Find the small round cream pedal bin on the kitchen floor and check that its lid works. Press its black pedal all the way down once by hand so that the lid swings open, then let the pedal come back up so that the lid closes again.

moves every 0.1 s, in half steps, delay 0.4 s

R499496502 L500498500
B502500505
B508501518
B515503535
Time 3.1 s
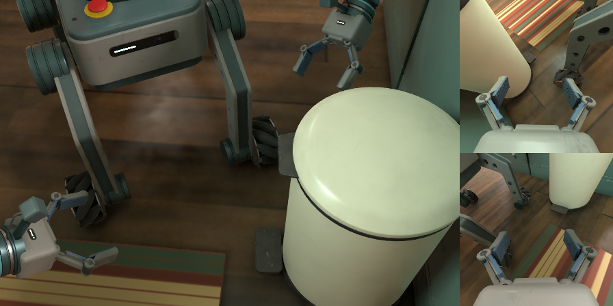C554 R446666337572547551553511416096e392582363 L537665410450553432435529570096e514583479

B522504550
B526505561
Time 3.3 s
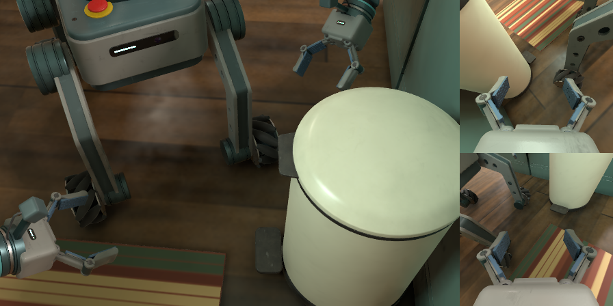C554 R446666337572547551553511416096e392582363 L537665410450553432435529570096e514583479

B528505567
B528505567
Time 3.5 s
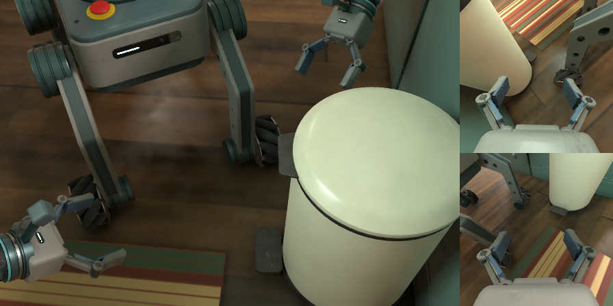C554 R451666335570547554556511418096e394582360 L539665412453553430433530568096e514583479

B526505560
B522504550
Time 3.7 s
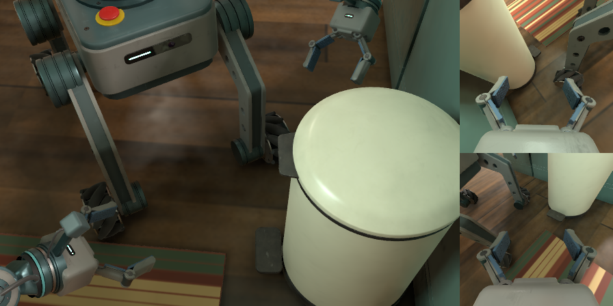C554 R462666332566547559562511422096e403582353 L545665415459553426427529562096e514583480

B515502535
B507501517
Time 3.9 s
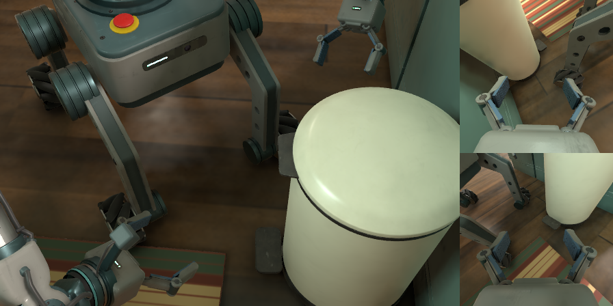C554 R477666329559547566570511429096e416582344 L551665420466553423421529555096e513583481

hold
hold
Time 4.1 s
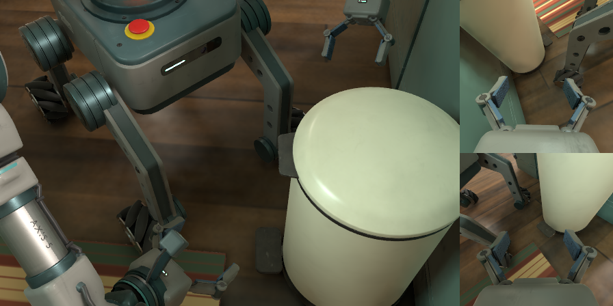C554 R490666327553547571576511436096e428582336 L556665424473553420417529548096e513583482

hold
hold
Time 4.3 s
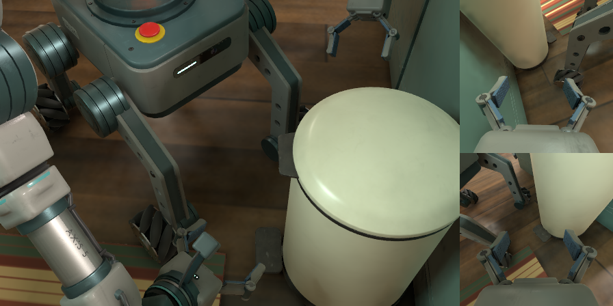C554 R497666327550547573578511439096e436582332 L558666427476553419415529544096e513583483

R500494500 L499498502
Re487510502 L497506503e504506501
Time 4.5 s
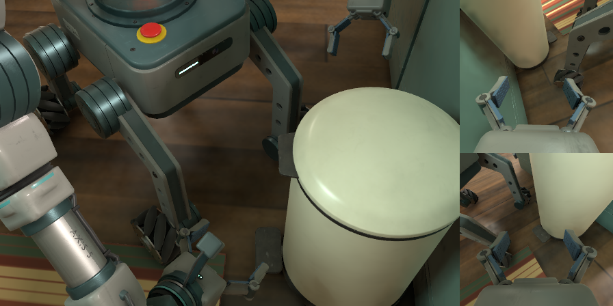C554 R497666327550547573579511439096e438582332 L558665427477553419415529544096e513583483

R500494500e471522503 L497516503e505514504
Re460532505 L497524503502500501500e505522504
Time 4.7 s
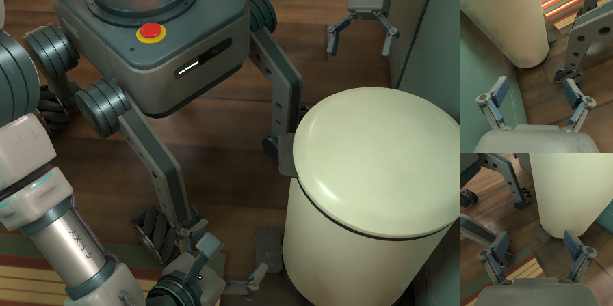C554 R497666327550547573579511439096e437582332 L558665427477553419415529544096e513583483

Re457536502 L497528501e505526504
Re459538502 L497532501e506530502
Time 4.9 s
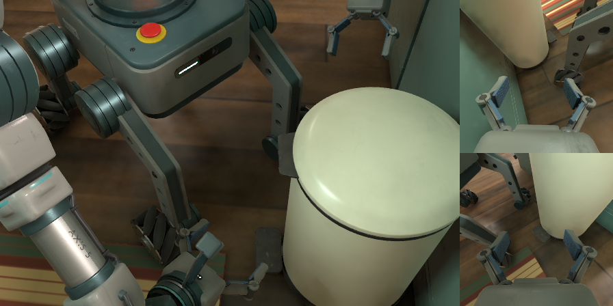C554 R497665327550547573578511439096e437582332 L558666427477553419415529544096e513583483

Re464538500 L500530500e506532500
R498496499e471532498 L503526499e506530500
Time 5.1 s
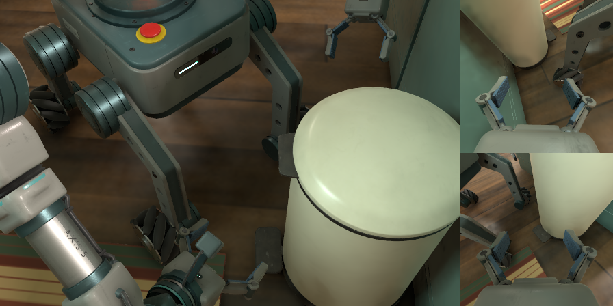C554 R497665327550547573578511439096e434584333 L557668427477554419415529544096e513585483

Re479526499 L503522497e509524499
R500496500e490518499 L503514497498500499500e509518499
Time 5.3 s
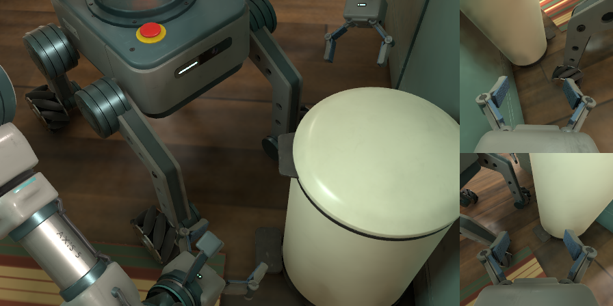C554 R497665327550547573578511439096e429588333 L557672428476554419415528544096e513587484

Re498510499 L503506497e506510500
L501500496
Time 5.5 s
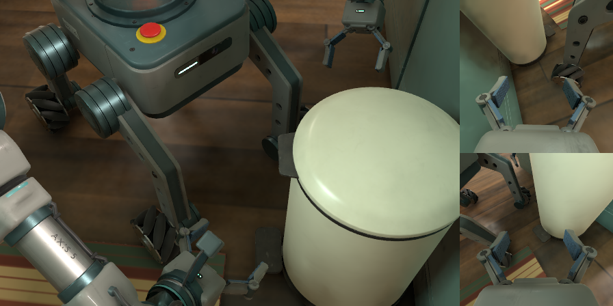C554 R497666327550547573578511439096e424592333 L557676428476554419415528544096e514591484

L501496498
hold
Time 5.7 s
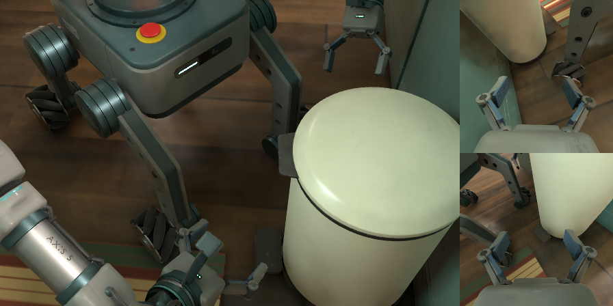C554 R497665327550547573578511439096e421595333 L557678427476554419415529544096e514593484

hold
R503504514497508503468
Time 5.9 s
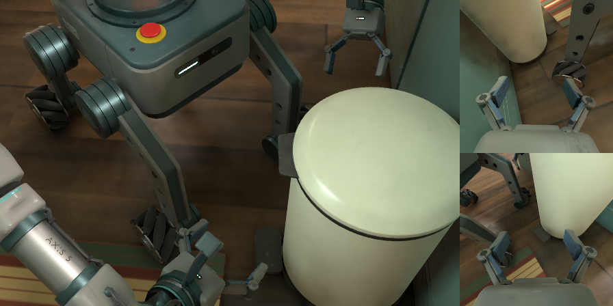C554 R497665327550547573578511439096e420596333 L558679427476553419415529544096e515594484

R507510528493518508460
R509520541490526511460
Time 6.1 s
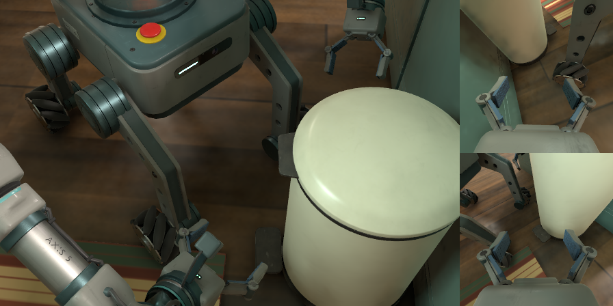C554 R497665327550547573578511439096e420596333 L558678427476553419415529544096e515594484

R513526547488530510460
R513532547485534512460
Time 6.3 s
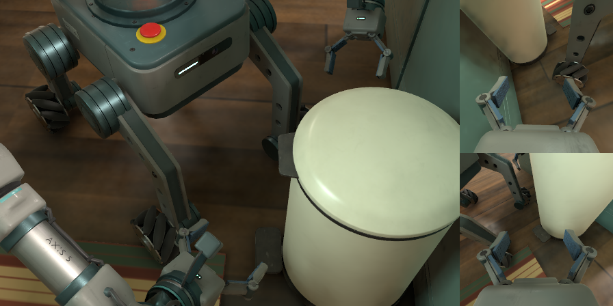C554 R497666327550547572578511438096e420596333 L558679427476553419415529544096e515594484

R512538545485534512460
R509542539485534512470
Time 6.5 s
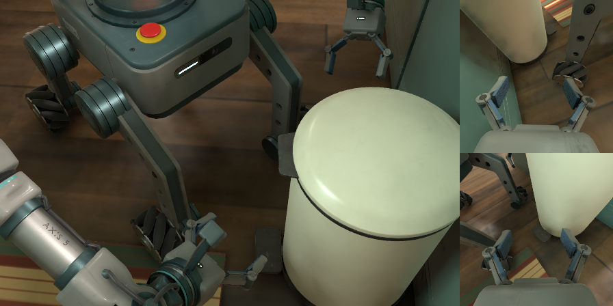C554 R498667331554551567573512432080e417597336 L558679427476553419415529544096e515594484

R509548535485536512500
R507550528485536514500
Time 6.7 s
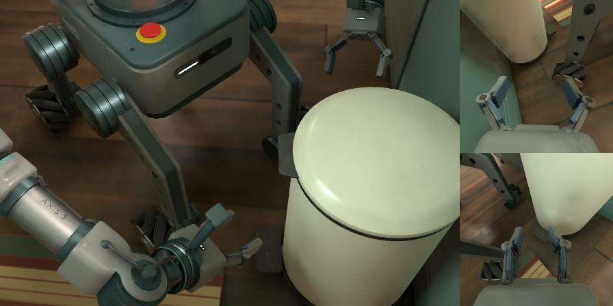C554 R500671336559557558564511424039e413598342 L558679427476553419415529544096e515594484

R506552525486534514500
R505548521487528512500
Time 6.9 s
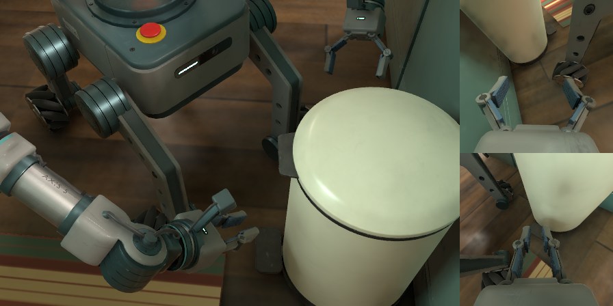C554 R501675340562562547554510416013e409598349 L558679427476553419415529544096e515594484

R503544516488524510500e524510553
R501532509491520507500e522506544
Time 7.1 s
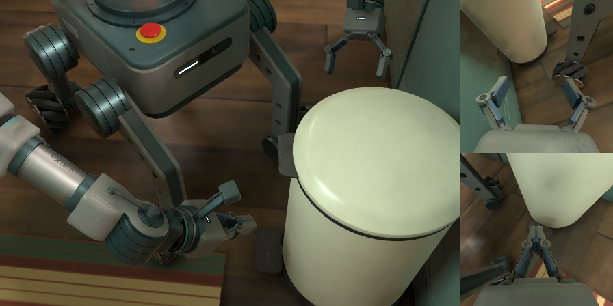C554 R502681344565568535542507409000e408599355 L558679427476553419415529544096e515594484

R500522506494514506500
R499510504497508503500
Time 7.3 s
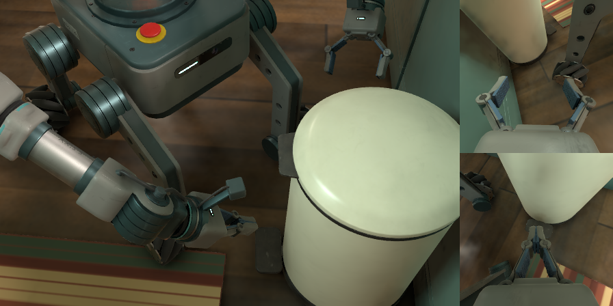C554 R502687346565572524530505405000e409600361 L558679427476553419415529544096e515594484

hold
hold
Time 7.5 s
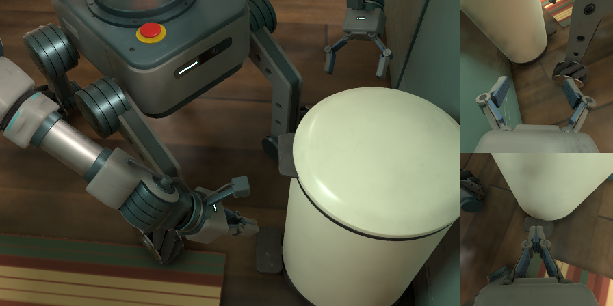C554 R503691348564575516522502403000e411601366 L558679427476553419415529544096e515594484

R501498498
hold
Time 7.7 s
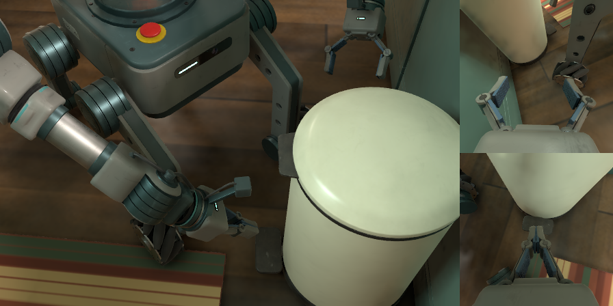C554 R503693348563576512518500402000e413601370 L558679427476553419415529544096e515594484

hold
Re490498473
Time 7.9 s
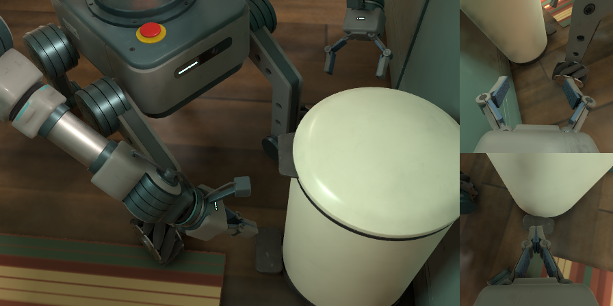C554 R503693348563577511517500402000e413602371 L558679427476553419415529544096e515594484

R502496501e482496445
Re482492432
Re488490432
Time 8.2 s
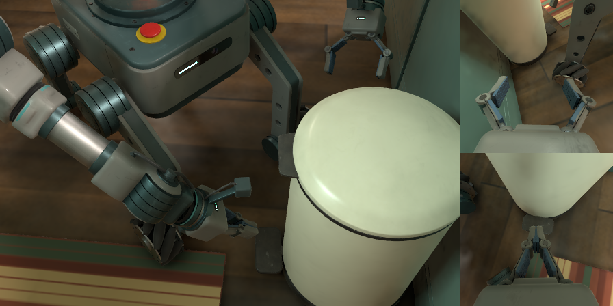C554 R503694348563577511517500402000e413602371 L558679427476553419415529544096e515594484

Re494488434
R497498501e499490438
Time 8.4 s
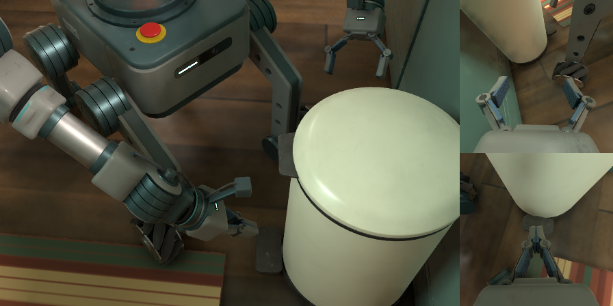C554 R503694348563577511517500402000e412601369 L558679427476553419415529544096e515594484

Re501490443
R499496502e506490447
